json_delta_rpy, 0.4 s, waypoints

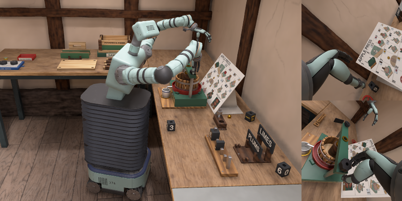R 508 -48 1038, 0 0 -100, 24 97 0, 41, tips 14 14 105, 19 68 105, 4 67 106. L 537 362 1111, 33 -9 -94, -91 24 -34, 71, tips 13 3 105, 18 -81 105, 3 -81 105. Base. Camera 560 -1703 1689, -17 87 -47, 98 21 3

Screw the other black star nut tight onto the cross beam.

{"right": {"position": {"x": -22.2, "y": 28.0, "z": -2.0}, "rotation": {"roll": -0.2, "pitch": -0.6, "yaw": -0.2}, "grip": 0.48, "thumb": {"thumb_x": -1.0, "thumb_y": -0.4, "thumb_z": 0.0}, "index": {"index_x": -0.7, "index_y": -4.1, "index_z": -0.7}, "middle": {"middle_x": -0.8, "middle_y": -2.3, "middle_z": -0.1}}, "left": {"position": {"x": 2.8, "y": -3.5, "z": 0.0}, "rotation": {"roll": 0.1, "pitch": 0.1, "yaw": 0.0}, "thumb": {"thumb_x": 0.5, "thumb_y": 0.3, "thumb_z": -0.3}, "index": {"index_x": -0.1, "index_y": 0.5, "index_z": -0.1}, "middle": {"middle_x": 0.1, "middle_y": 0.5, "middle_z": 0.0}}, "base": {"forward": 0.6, "left": -0.5, "turn_left": -0.1}}
